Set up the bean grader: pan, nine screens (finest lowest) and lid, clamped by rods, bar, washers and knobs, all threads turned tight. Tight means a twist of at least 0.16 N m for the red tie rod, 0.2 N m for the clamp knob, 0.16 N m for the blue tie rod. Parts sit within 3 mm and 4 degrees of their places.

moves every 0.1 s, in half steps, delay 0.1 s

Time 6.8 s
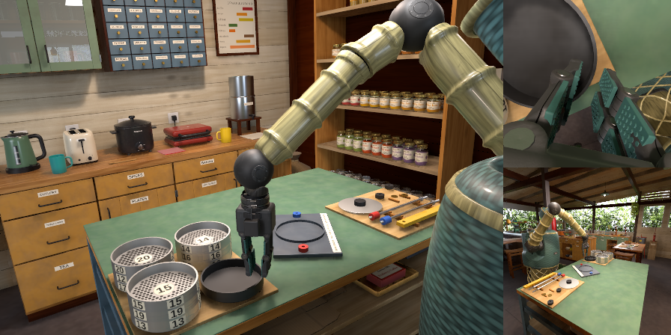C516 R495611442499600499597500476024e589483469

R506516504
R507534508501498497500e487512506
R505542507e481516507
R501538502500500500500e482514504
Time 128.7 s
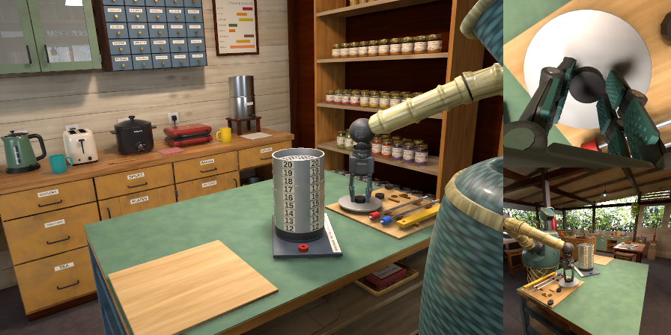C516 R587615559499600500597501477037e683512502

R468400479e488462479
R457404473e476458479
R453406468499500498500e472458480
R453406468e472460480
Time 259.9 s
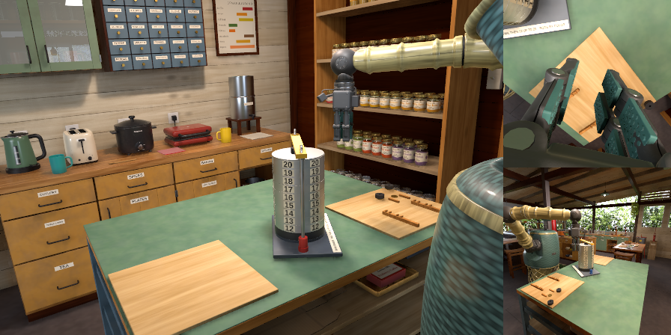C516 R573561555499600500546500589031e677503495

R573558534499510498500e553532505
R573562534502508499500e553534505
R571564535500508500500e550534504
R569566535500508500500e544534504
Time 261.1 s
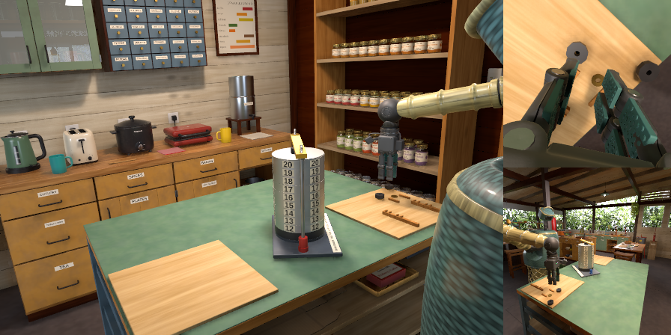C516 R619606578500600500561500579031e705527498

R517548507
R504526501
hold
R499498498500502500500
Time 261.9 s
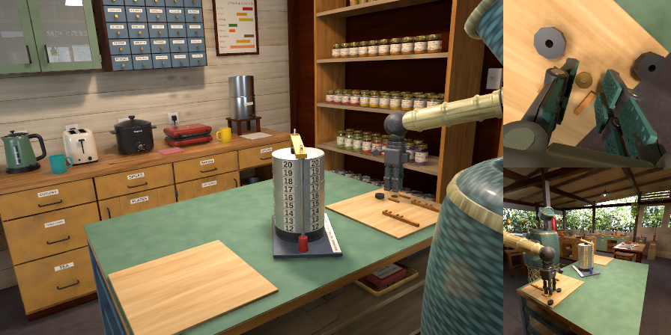C516 R625616581500600500563500578031e707531499

R485526505
R492524503
R498518501
R499514498
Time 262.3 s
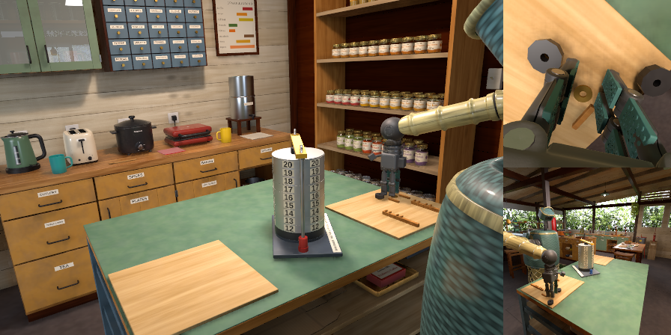C516 R622621582500600500563500578031e704532501

R497508499
hold
R499504498
hold
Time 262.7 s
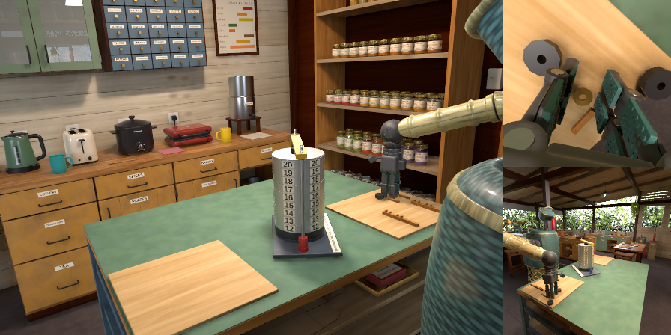C516 R622623582500600500563500578031e704533501

hold
R499504498500500500490
R497504499500500500490
R497504499500500500484
R500504500
hold
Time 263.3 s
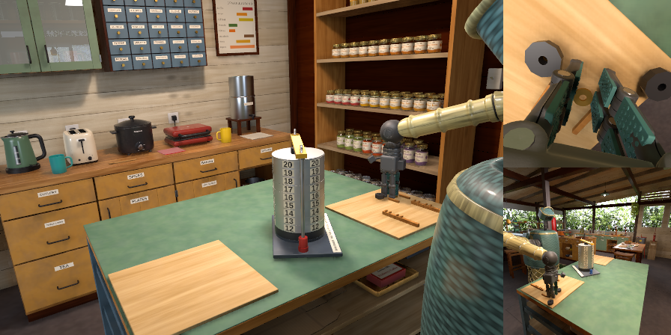C516 R622623582500600500563500578022e704533501

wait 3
R500482500e508502497
R497458497
R484432484500496500500
R467418467500492500500
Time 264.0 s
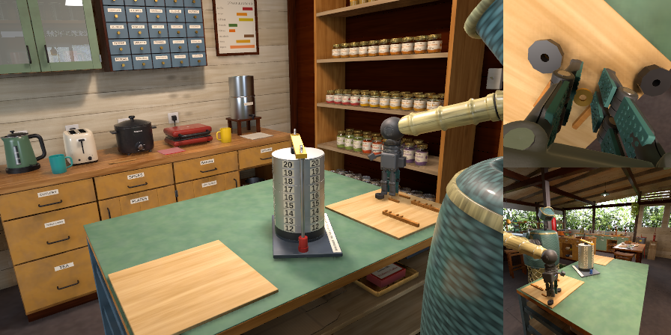C516 R622619582500600500563500578022e705532500

R452420453500490500500e495466485
R444432443500488500500e492470488
R442438442498488501500e486466490
R439436439498488501500e482464491
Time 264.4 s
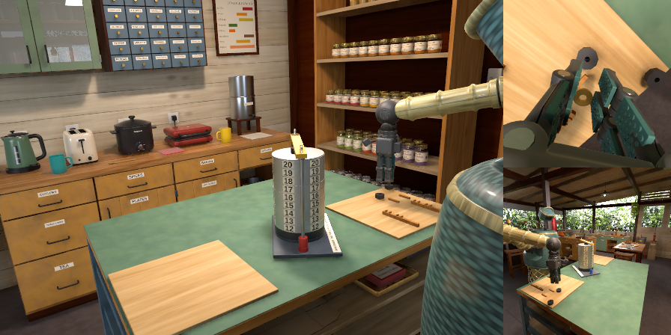C516 R613603573500600501557499582022e704524497

R436436437499488498500e478466491
R436438437499486498500
R439440439498486501500
R436440437498488501500
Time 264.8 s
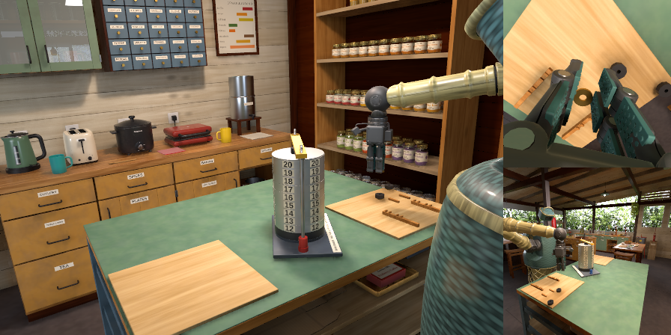C516 R599589560501600501549499587022e699516495

R435444436498488501500e468468494
R434444436498486501500e467470497
R434446436498486501500e465468495
R434448436500488500500e459466493
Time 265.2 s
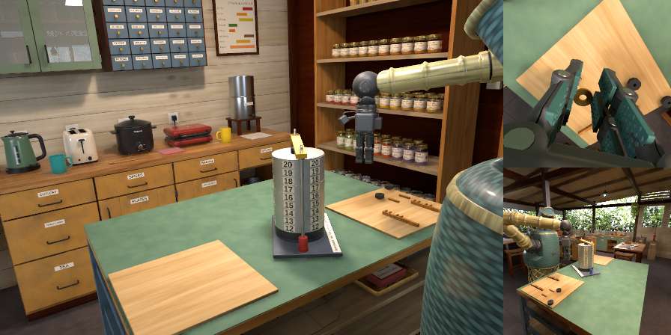C516 R585576546500600500540500592022e692508493

R431450435500488500500e457468492
R431450435498486501500e454468490
R432452437498486501500e452468491
R431454435500488500500e450468490
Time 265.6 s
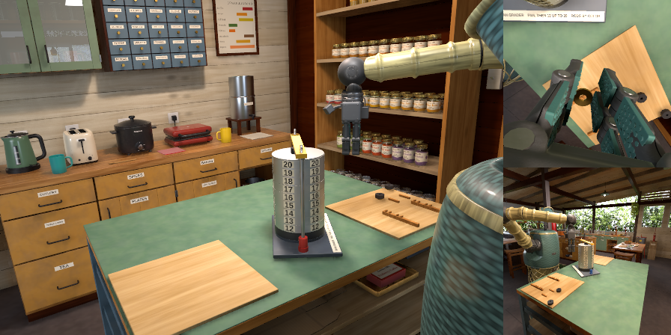C516 R570565532500600500530500595022e683501491

R428456434500488500500e448470490
R428456434498488501500e445470489
R428458434498488501500e445472487
R428460434501486502500e442474486
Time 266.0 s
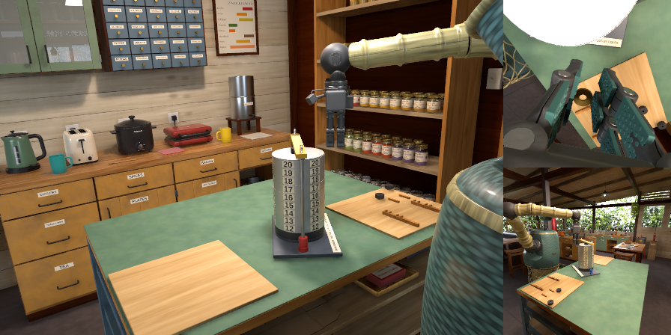C516 R555555518501600500521500598022e671493489

R428462432500486500500e440474485
R426462433498488501500e435474484
R426466433498488501500e435478484
R426468433500488500500e435480482
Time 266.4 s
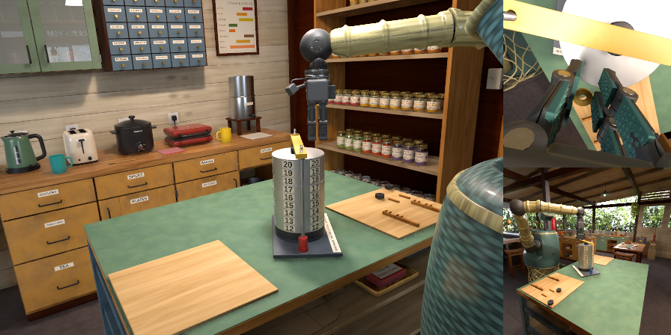C516 R539546503501600500511500599022e657487485

R426468433501488502500e432480481
R428472434501488502500e434482480
R439486445498490501500
R454502459498492501500
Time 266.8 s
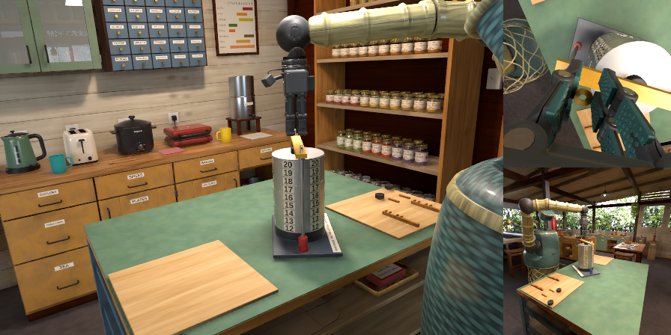C516 R523539489500600501502499600022e642483481

R473520478
R490532491501498502500
R499524496
hold
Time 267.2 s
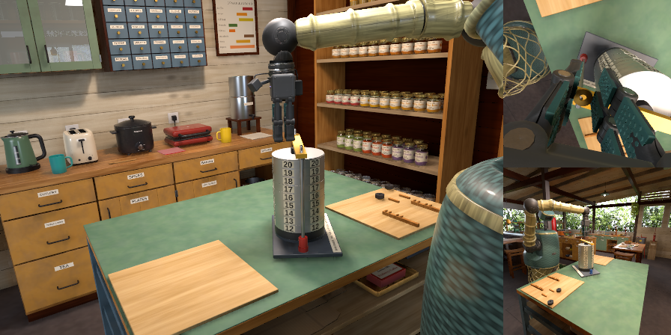C516 R516543483500600500498500600022e635482480

hold
hold
R502500499
R506500500
R509500501
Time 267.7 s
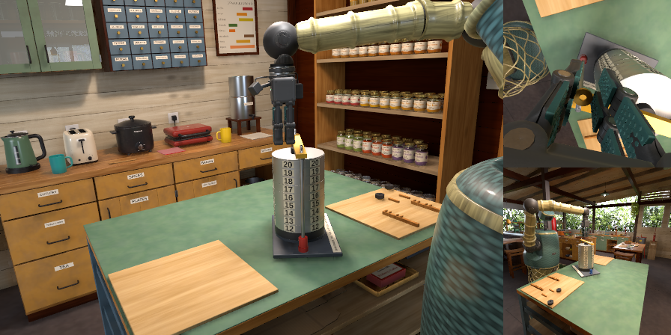C516 R516544482500600500498500600022e636483480

R511500501
R511500501e509506507
R511500501
R509500501
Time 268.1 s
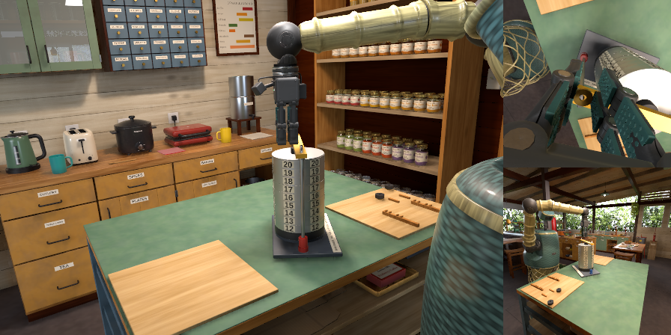C516 R518544482500600500498500600022e638483481

R508500499
R510500499
R510500499
R511500501
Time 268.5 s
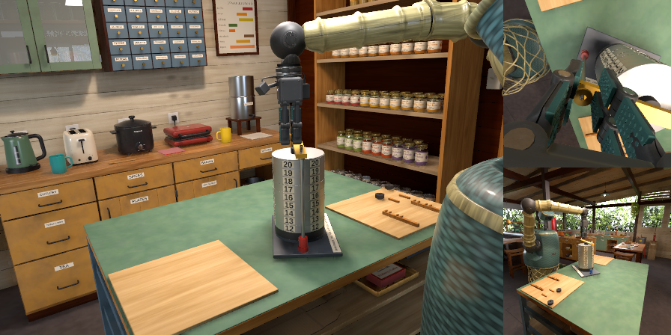C516 R520544483500600500498500600022e640483481

R509502501
R506504500
R504508499
R502510499
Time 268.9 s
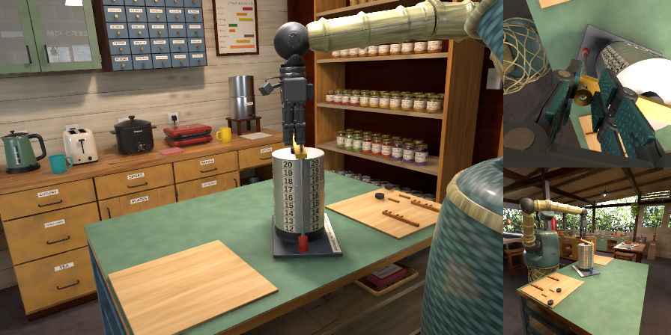C516 R522545483500600500498500600022e642483481

R499510498
R499510498
R499510498
R500510500
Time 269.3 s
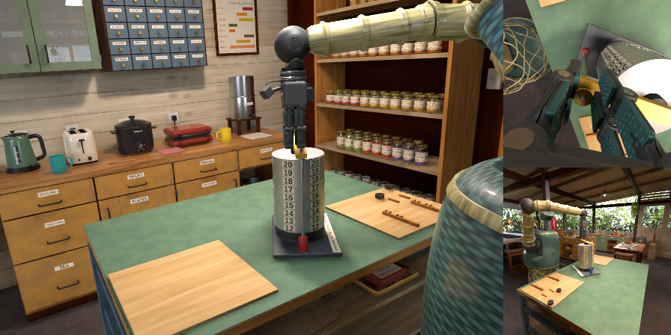C516 R523547483500600500498500600022e642483481

R500510500
R500510500
R499510498
R499510498
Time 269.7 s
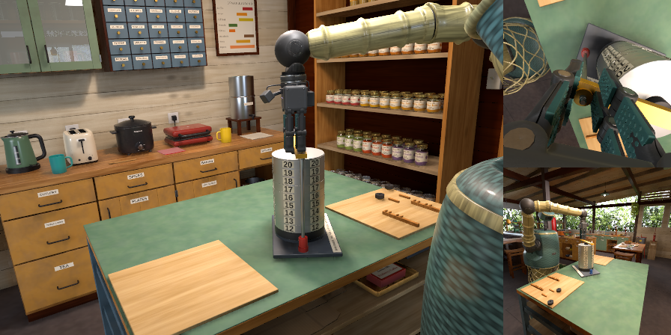C516 R523549483500600500498500600022e642484482

R500510500
R500508500
R500500500
hold
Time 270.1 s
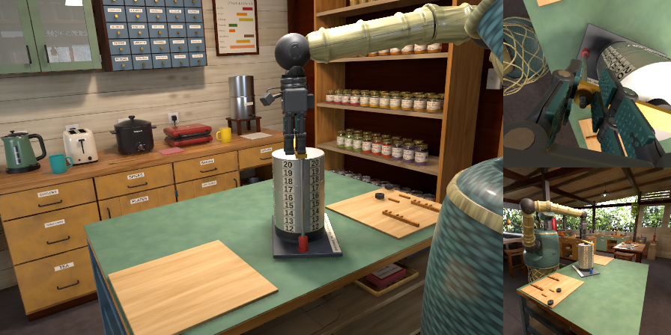C516 R523551483500600501498499600022e642484482

hold
hold
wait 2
R499500498500500500510
R499500498500500500509
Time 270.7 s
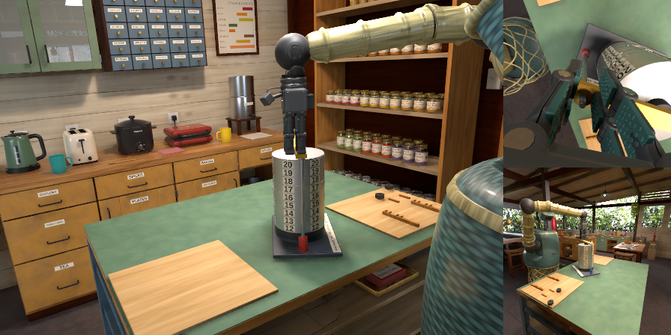C516 R523551483500600500498500600022e642484482

hold
hold
R498494501
R498474501
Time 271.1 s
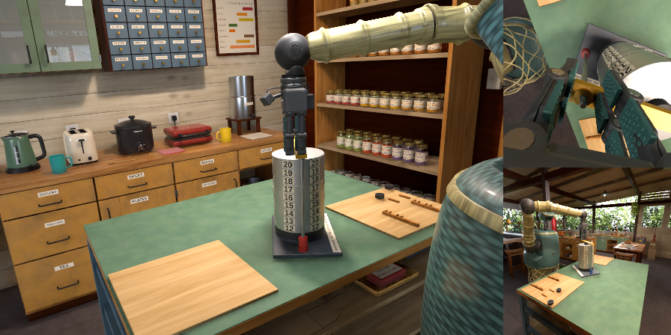C516 R523551482500600500498500600031e642484482

R503454501500498500513
R512446511500496500500
R524452526500490500500e523504505
R544478548500482500500e542520524
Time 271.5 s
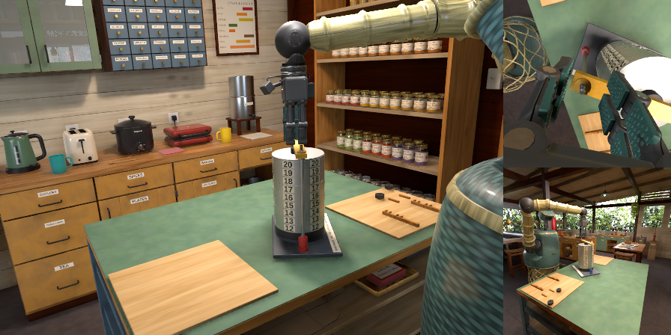C516 R524542484500600500497500600045e643482480

R561506568500476500500e558532533
R572520574500474500500e566540537
R573524576500472500500e567544536
R571528577500472500500e564544533
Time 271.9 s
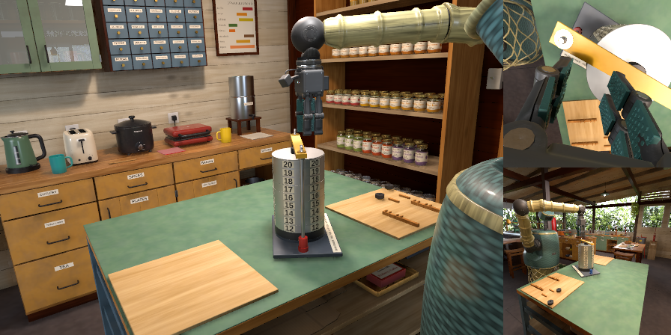C516 R536541497500600500480500598045e655488486

R570532575499472498500e564546531
R572534574501472497500e563546529
R570538575502474499500e562548525
R568540574502474499500e558548522
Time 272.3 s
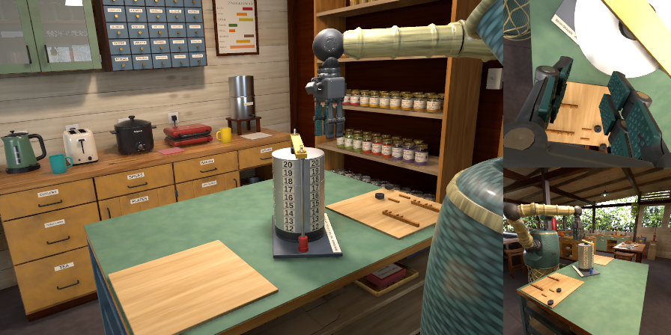C516 R552548513500600500459500591045e670499493

R567544572500474500500e555548519
R567548572500476500500e553548518
R567550570502476499500e549550515
R564552569502476499500e547548513
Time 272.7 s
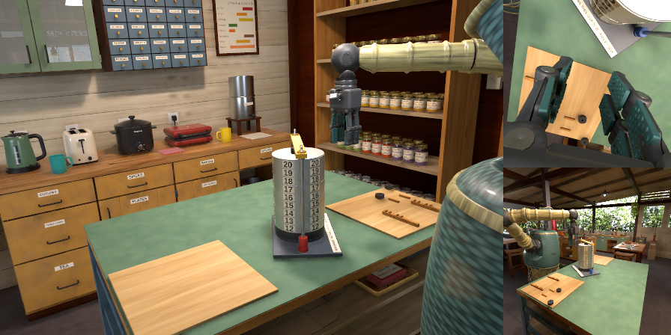C516 R567558530500600499442500582045e683510498

R561556568502478499500e543548513
R561560568502478499500e542548511
R561564566500478500500e539548510
R558564564500480500500e537546508
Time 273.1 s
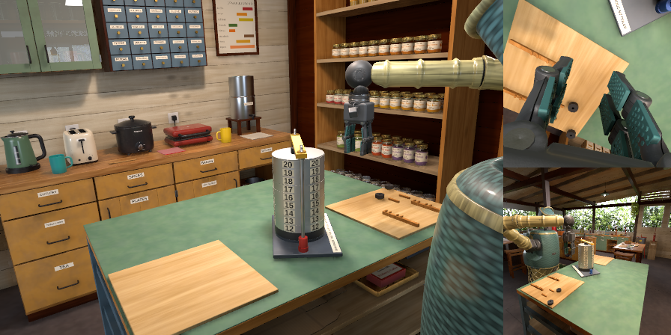C516 R582571545500600500429500570045e693521501

R558568563502480499500e532542506
R554570559502480499500e530546507
R554570558502482499500
R554574559502482499500
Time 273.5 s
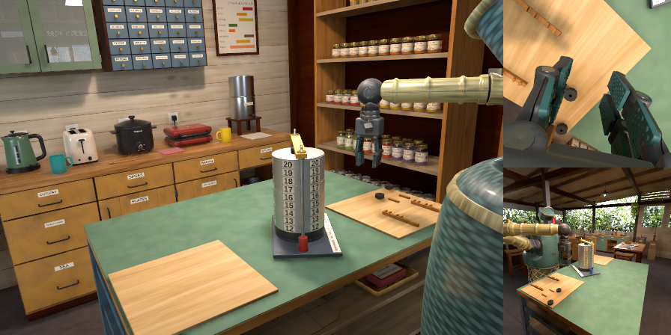C516 R594586559500600499419500558045e700531502

R552576558502482499500
R548576553502484499500e517542507
R542574547502486499500e515542507
R527562529500490500500e510532505
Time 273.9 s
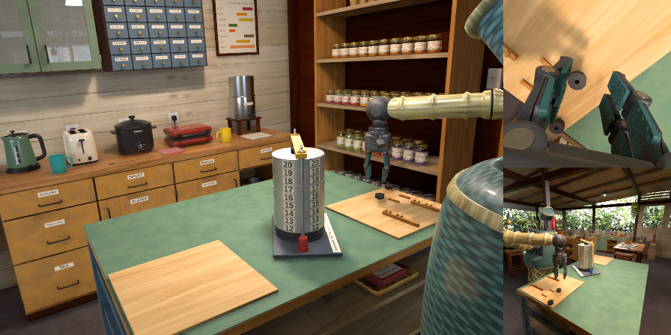C516 R606603571500600500411500547045e705540504

R510546511
R501522502
hold
hold
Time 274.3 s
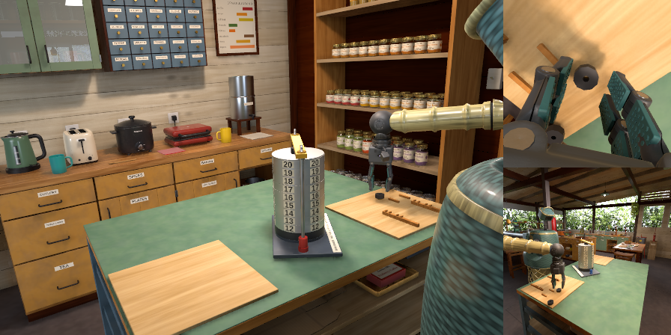C516 R610613576500600499409501542045e706545505

hold
R497500499
hold
hold
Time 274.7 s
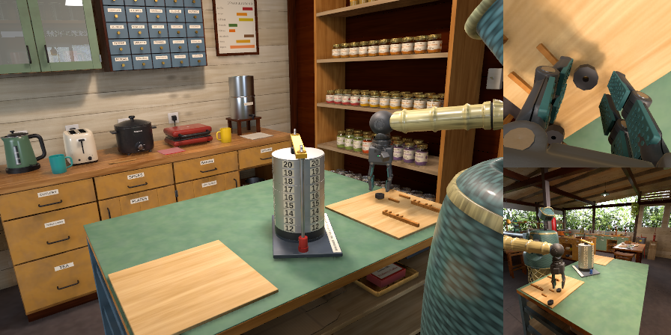C516 R610613576500600499410500543045e706545505

R497498499
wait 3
R499498498500508500500
R499498498500516500500
R499500498502524499500
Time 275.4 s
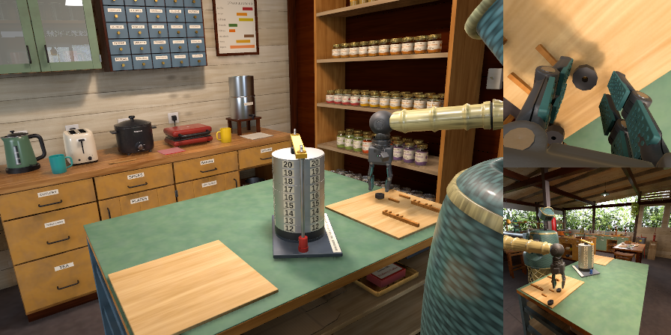C516 R610613576500600499411500545045e706545505

R500500500500530500500
R500500500500534500500e500500500
R498500501500536500500
R499500498500536500500
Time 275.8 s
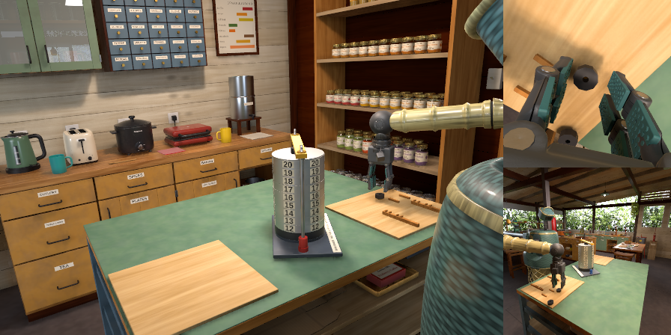C516 R610613576500600500422500563045e706544504

R499498498500534500500
R500498500500534500500
R500500500500536500500e500500500
R500500500500536500500
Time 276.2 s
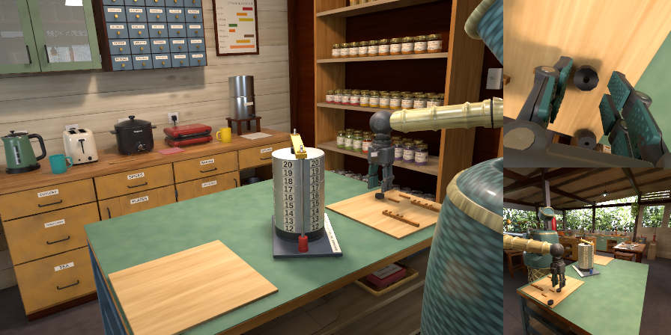C516 R610613576500600500442500581045e705542504

R500500500500536500500
R499500498500536500500
R499500498500534500500e500500500
R500500500500534500500
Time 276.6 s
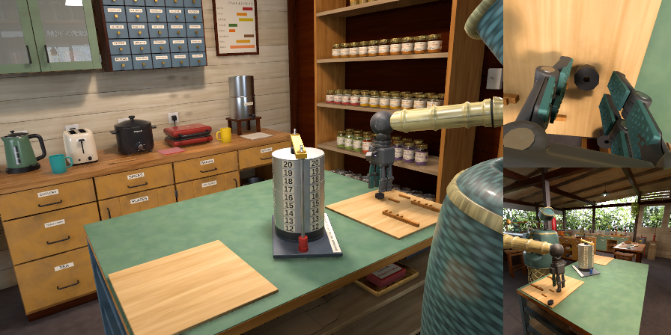C516 R610614576500600500467500594045e705542504

R500502500500536500500
R497502499500536500500
R497502499500534500500
R500502500500534500500e500498500
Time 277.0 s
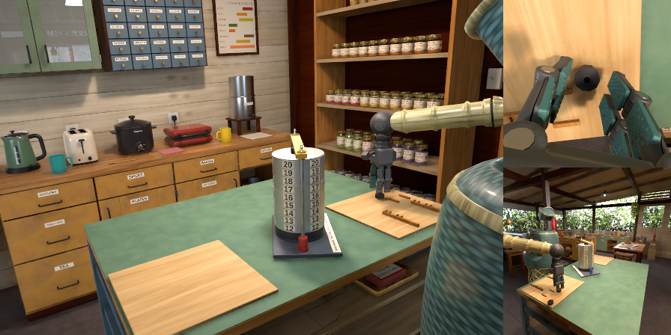C516 R610614576500600500493500600045e705541504

R502502499500536500500
R502504499500534500500
R499506498500528500500e500500500
R497510499499520498500
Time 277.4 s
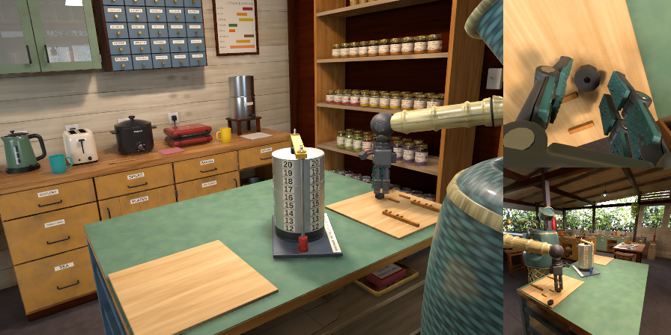C516 R611615576500600500520500598044e705540504

R499516498499512498500
R500526500500506500500
R500530500
R499520498
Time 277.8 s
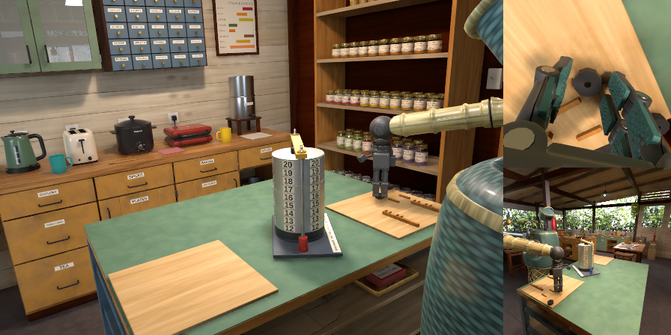C516 R610619576500600500530500595045e704541504

hold
hold
R499498498500500500476
hold
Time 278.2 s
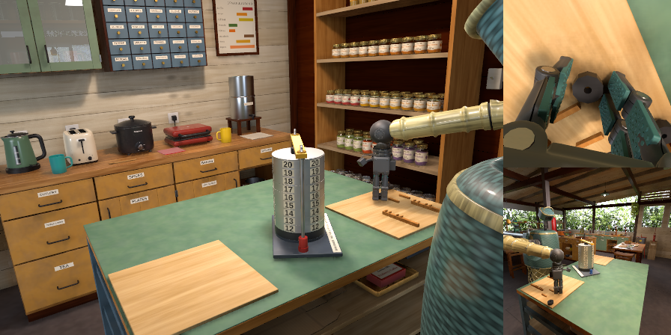C516 R611622576500600500531500595045e704541504

R498500501
hold
hold
hold
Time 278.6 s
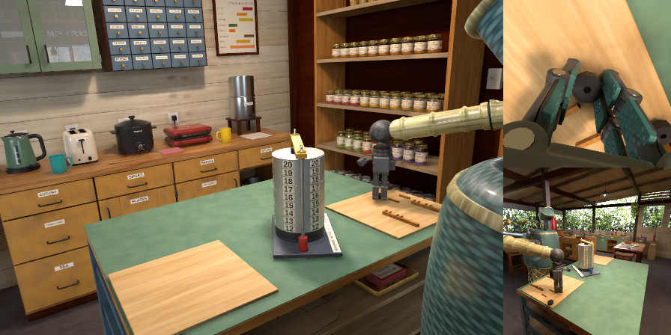C516 R610622576500600500531500595029e704541505

hold
hold
R502500499e504508501
hold
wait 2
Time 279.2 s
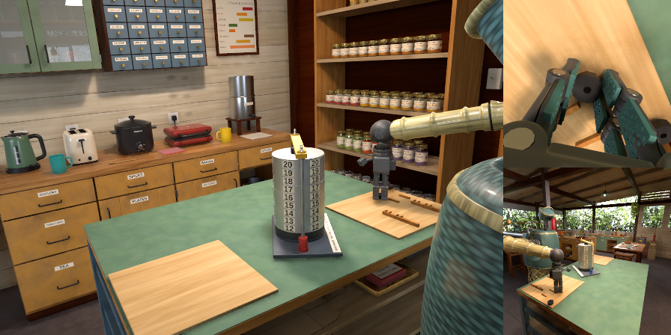C516 R611622576500600500531500595029e705542505

R497478499
R497454497500496500500
R484430491500484500500
R469416485500470500500e488474496
